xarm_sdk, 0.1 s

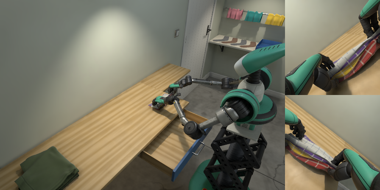R 619 -100 906, 14 10 -99, 99 7 15, 1, tips 16 36 125, 20 53 126, 4 52 125, -13 48 123, -27 49 109. L 631 80 889, 31 -9 -95, -94 10 -31, 37, tips 15 -21 124, 21 -73 125, 4 -73 125, -13 -73 121, -27 -75 109. Base. Camera -80 1282 1924, 49 -67 -56, -80 -60 1
right.set_servo_cartesian([619.3, -100.2, 905.8, 171.4, -4.8, 94.9])
right.set_gripper_position(11)
right.move_thumb(15.9, 36.1, 124.5)
right.move_index(20.4, 53.0, 126.3)
right.move_middle(4.3, 51.9, 124.9)
right.move_ring(-12.9, 48.5, 122.6)
right.move_little(-27.4, 49.1, 109.3)
left.set_servo_cartesian([630.9, 79.7, 889.3, -161.6, -3.3, -97.0])
left.set_gripper_position(327)
left.move_thumb(15.0, -20.9, 123.9)
left.move_index(21.0, -72.8, 125.0)
left.move_middle(3.8, -72.7, 124.9)
left.move_ring(-12.9, -72.9, 121.3)
left.move_little(-27.1, -75.1, 109.0)
base.move(0.0, 0.0, 0.0)

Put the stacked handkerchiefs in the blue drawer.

right.set_gripper_position(0)
right.move_thumb(18.7, 65.7, 111.0)
right.move_index(19.0, 33.6, 118.0)
right.move_middle(4.7, 44.4, 121.4)
right.move_ring(-12.5, 47.0, 121.8)
right.move_little(-27.2, 49.2, 109.3)
left.set_servo_cartesian([632.3, 79.8, 887.1, -165.6, -3.0, -96.7])
left.set_gripper_position(325)
left.move_thumb(14.8, -20.4, 123.9)
left.move_index(21.1, -73.4, 125.7)
left.move_middle(3.9, -73.0, 124.9)
left.move_ring(-12.9, -72.9, 121.2)
base.move(0.0, 0.1, 0.0)
